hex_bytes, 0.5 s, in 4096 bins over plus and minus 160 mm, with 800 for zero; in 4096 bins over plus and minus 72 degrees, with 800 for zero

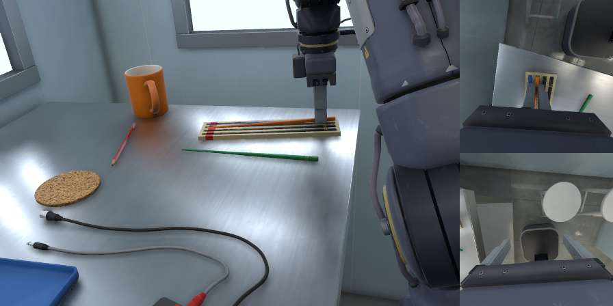R 418 212 644, 0 100 0, 99 0 -14, 110. L 136 316 739, 2 100 -1, -12 0 -99, 6. Camera 340, -4 45 89, 100 9 0

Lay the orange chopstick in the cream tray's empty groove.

8008008008008008000007E980580F800800800D02
